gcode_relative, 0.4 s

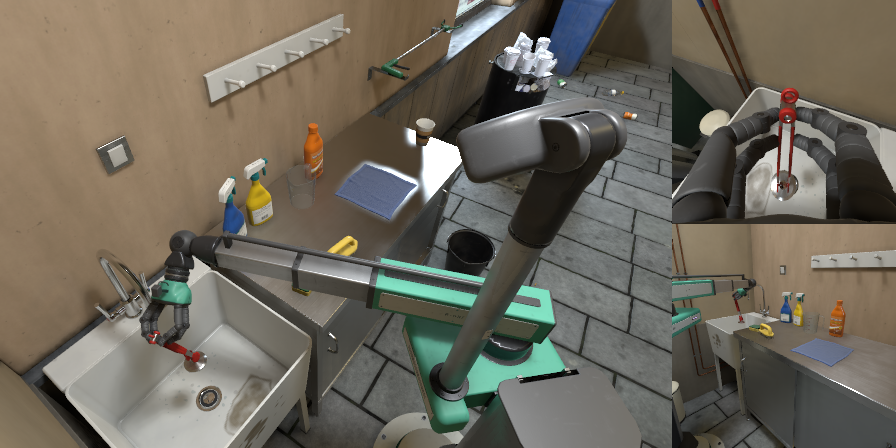R 177 840 542, -77 28 -57, 34 94 0, 10, tips 18 -9 145, 18 17 143, -18 16 145, -18 -12 144. Camera -379 512 1472, 69 -13 -71, -16 -99 3

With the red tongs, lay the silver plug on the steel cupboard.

G91 G1 X0.2 Y-0.5 Z35.6 A0.1 B0.1 C0.0 S0.0
